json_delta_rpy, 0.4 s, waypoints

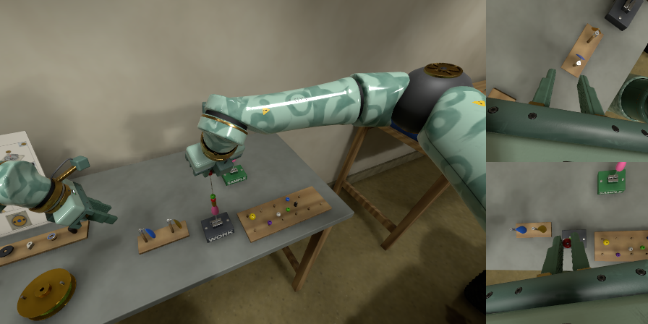R 509 -24 1106, 44 17 -88, 35 -94 0, 13. L 513 245 1006, 23 -40 -89, -86 -50 0, 35. Base. Camera 123 -19 1464, 73 -17 -66, -22 -97 0

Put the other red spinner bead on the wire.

{"right": {"position": {"x": -0.1, "y": 0.6, "z": -11.2}, "grip": 0.08}, "left": {"position": {"x": 0.1, "y": -0.1, "z": 0.0}}, "base": {"forward": -0.2, "left": 0.1, "turn_left": 0.0}}
